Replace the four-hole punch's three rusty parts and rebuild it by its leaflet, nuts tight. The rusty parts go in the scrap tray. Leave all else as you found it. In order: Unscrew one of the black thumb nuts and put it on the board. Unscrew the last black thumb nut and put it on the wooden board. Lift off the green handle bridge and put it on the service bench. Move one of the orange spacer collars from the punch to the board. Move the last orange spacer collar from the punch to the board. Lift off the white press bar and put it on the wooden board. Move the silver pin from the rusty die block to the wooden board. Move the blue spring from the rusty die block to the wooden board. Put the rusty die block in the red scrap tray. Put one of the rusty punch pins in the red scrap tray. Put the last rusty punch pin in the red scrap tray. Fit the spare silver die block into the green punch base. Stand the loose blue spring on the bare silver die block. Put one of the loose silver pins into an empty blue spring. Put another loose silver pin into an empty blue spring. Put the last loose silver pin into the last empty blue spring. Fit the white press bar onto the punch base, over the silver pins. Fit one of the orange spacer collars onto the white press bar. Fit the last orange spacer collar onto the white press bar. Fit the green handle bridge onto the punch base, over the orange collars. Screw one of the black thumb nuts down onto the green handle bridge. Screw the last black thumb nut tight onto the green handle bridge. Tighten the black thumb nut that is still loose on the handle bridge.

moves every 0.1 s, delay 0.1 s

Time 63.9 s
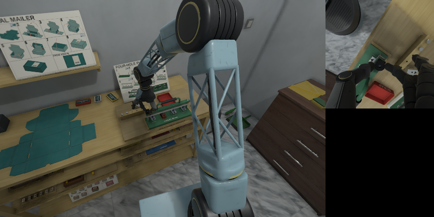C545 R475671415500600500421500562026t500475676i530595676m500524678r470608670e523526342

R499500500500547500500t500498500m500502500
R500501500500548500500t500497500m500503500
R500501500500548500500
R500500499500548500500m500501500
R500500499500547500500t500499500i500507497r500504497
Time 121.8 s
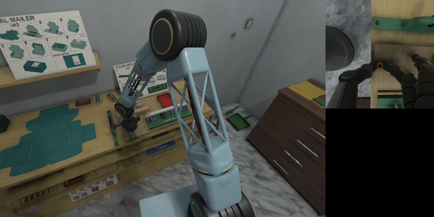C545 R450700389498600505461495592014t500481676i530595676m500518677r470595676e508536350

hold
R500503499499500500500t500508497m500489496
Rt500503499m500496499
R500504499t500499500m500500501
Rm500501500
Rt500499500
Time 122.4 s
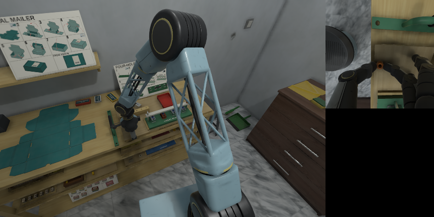C545 R450700389498600505461495592016t500479676i530595676m500519677r470595676e508536350

R500503499m500502501
R500501500t500497500m500504501
R500497500t500492500i500510495m500509502r500510495
R500488500t500489500i500517491m500513502r500517491
R501477500t500492500i500517491m500509501r500521487
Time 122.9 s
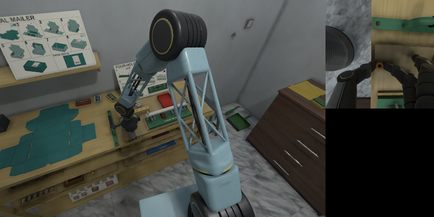C545 R450699388498600504461495592026t500475676i530599674m500524678r470599675e510535349

R501463500t500496500i500516489m500503500r500519487
R501453500i500514489m500499500
R501447501i500512491r500509493
R504448503r500504496e523480476
R517460511e525485483
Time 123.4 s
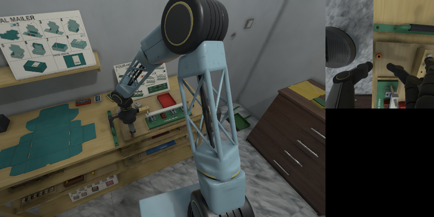C545 R451676388498600505461495592037t500469676i530623658m500529678r470622659e520523337

R532474520i500501499r500503497e526490490
R542487526r500503497e525495498
R546496528r500503497e524499503
R547501528r500503497e523501505
R547502529r500503497e522502506
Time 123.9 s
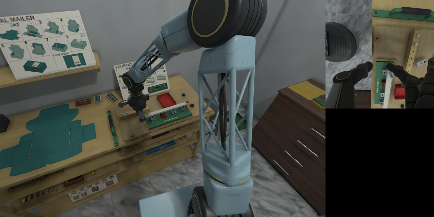C545 R470666400498600504461496592036t500469676i530625657m500529678r470620661e534520335

R547501529r500503497e522503506
R547501528e522504506
R547501528r500503497e521504506
R547500529r500503497e521505507
R546501529r500503497e521506508
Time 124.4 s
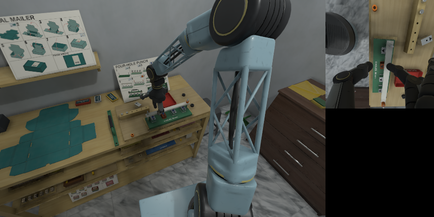C545 R496666415498600503460496592036t500469676i530625657m500529678r470617663e546523339

R547501528e521507508
R547501528r500505496e521507508
R547500528e521509509
R546501528e522510509
R546501528r500505496e521511510
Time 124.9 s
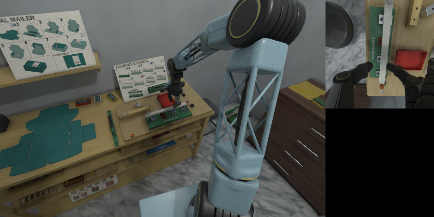C545 R522667431498600503461496592036t500469676i530625657m500529678r470620662e558528343

R545501528r500505496e520511510
R542501526e519511509
R533501520e515509507
R522500513e510506505
R511500506e504503501
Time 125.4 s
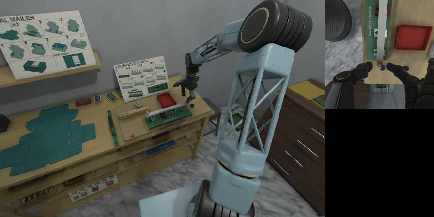C545 R543667444498600503461496592036t500469676i530625657m500529678r470624657e568533348

hold
hold
hold
hold
hold
hold
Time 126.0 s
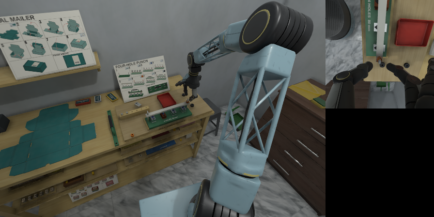C545 R545667445498600504461496592036t500469676i530625657m500529678r470625657e568533348

R500506500t500504500m500496500
R499513500501501499500t500506500m500495500
R499519500m500495500
R499521500t500506500m500495500
R500518499t500506500m500495500
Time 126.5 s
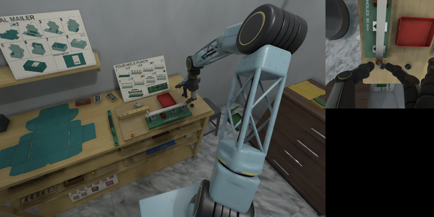C545 R545674445499600504461496592026t500474676i530625657m500524678r470625657e567536352

R500512500t500506500m500495500
Rt500506500m500495500
R500501500t500506500m500494500
Rt500502499i500499501m500496499r500499501
Rt500505497i500495504m500490496r500496504
R500498500t500509496i500493506m500485493r500493506
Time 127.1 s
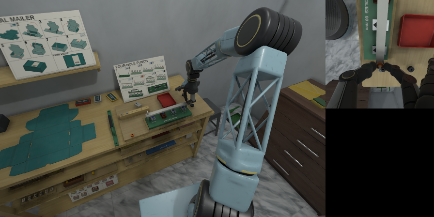C545 R545677445499600504461495592016t500480677i530624657m500519679r470625657e567537353

R500495500i500493506r500493506
R500491500t500510496i500492506m500485494r500492506
R500488500i500492506r500492506
R500483500i500492506r500492506
R500479500i500492505r500492505e503493491
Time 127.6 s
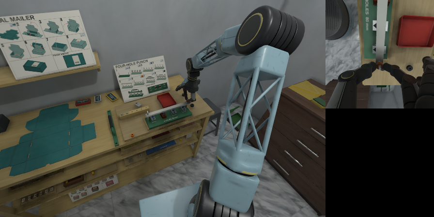C545 R545673445499600504461495592014t500480676i530613666m500518678r470613666e567535350

R500478500i500492505r500492505e503493491
R502481500i500492505r500493504
R509490500i500492505r500493504
R518501499
R528518500i500496502r500495503
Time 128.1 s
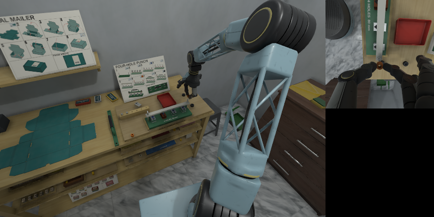C545 R548664445499600505461495592014t500480676i530602674m500518678r470603673e569532347

R533531500
R534536500
R535536499i500499500
R535536499
R535536499i500498501
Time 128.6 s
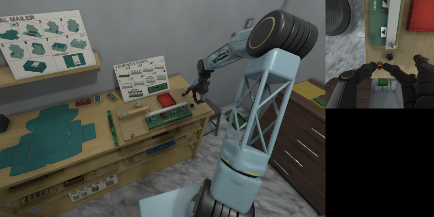C545 R566682444499600504461496592014t500480676i530598675m500518678r470599675e579541353

R533534500i500497501
R530531500
R522525500e516516507
R512518500
R505509499
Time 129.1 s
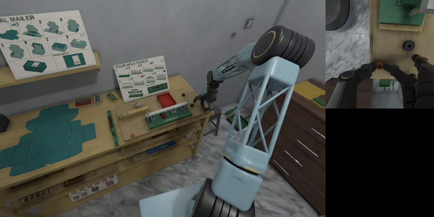C545 R581698444499600504461496592014t500480676i530595676m500518678r470599675e588551357

hold
hold
Rt500508498m500489497
R500502499t500503499m500496499
Rt500499500m500501500
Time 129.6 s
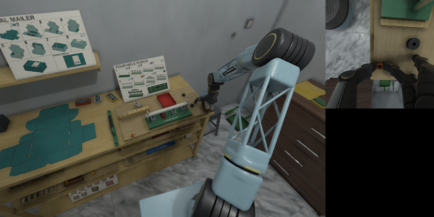C545 R581699444499600505461495592015t500480676i530595676m500518678r470599675e588550357

hold
Rt500499500m500501500
Rm500501500
R500500500t500497500m500504501
R500496500t500493500i500510495m500508501r500509495
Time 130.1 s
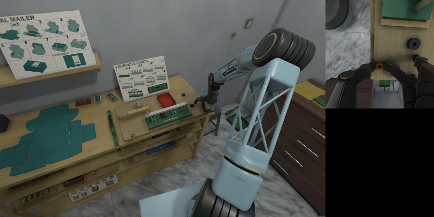C545 R582699444499600505461495592019t500478676i530595676m500520677r470599675e588550357

R500488501t500489499i500517491m500512501r500514491
R499479500t500493500i500517490m500508501r500519488
R499467500i500516489m500503500r500517488
R500457500i500514489r500512490
R500451500i500511492r500507494
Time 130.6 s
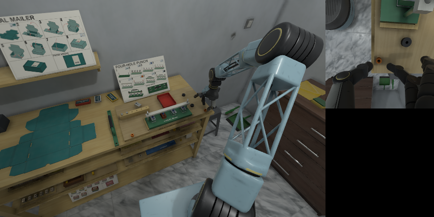C545 R581685444499600505461495592037t500469676i530617663m500529678r470620661e586543351

R497451499i500507495r500504496
R486457497i500503497
R473467494i500501499e486483486
R460483492i500501499r500501499e483487493
R453496491i500504496e480491499
